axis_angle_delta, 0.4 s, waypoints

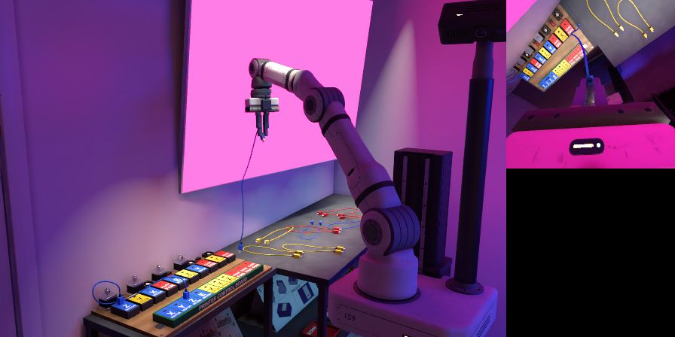R -146 -566 493, 6 9 -99, -88 47 -1, 11. Base. Camera 1125 438 654, -76 -63 -18, -64 77 0

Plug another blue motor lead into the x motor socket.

position: -0.4 0.0 -0.1; rotation: 0.01 -0.99 -0.11 0.2; gripper: 0.0
base: 0.4 0.0 0.3
